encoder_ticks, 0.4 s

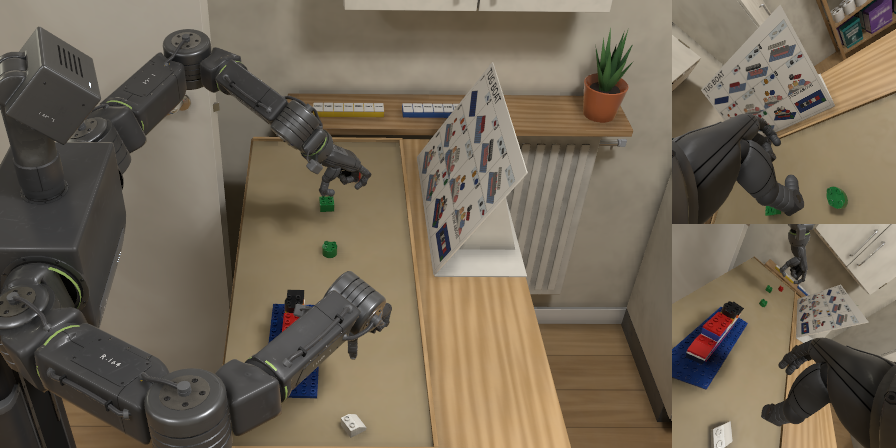R joints 101 42 -101 97 113 -51 -26, 528 -82 176, 0 0 -100, 28 96 0, 50, tips 13 8 105, 20 71 106, 5 71 105, -8 34 55, -18 33 50. L joints 108 70 -110 119 58 -74 78, 513 319 163, 0 0 -100, -92 -39 0, 27, tips 13 -12 91, 13 -67 91, 5 -36 62, -8 -34 55, -18 -32 50. Torso joints 725. Base. Camera 471 -1004 1172, 1 77 -64, 100 -1 1
3194,2529,896,3147,3334,1469,1747,50,13,8,105,20,71,106,5,71,105,-8,34,55,-18,33,50,3277,2841,800,3400,2705,1206,2932,27,13,-12,91,13,-67,91,5,-36,62,-8,-34,55,-18,-32,50,725,0,0,2048

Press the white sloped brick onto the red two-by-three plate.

3083,2512,956,3042,3428,1350,1406,50,13,8,105,20,71,106,5,71,105,-9,34,55,-18,33,49,3277,2841,800,3400,2705,1206,2932,28,13,-12,91,13,-67,91,5,-36,61,-8,-33,55,-18,-33,50,725,0,0,2048
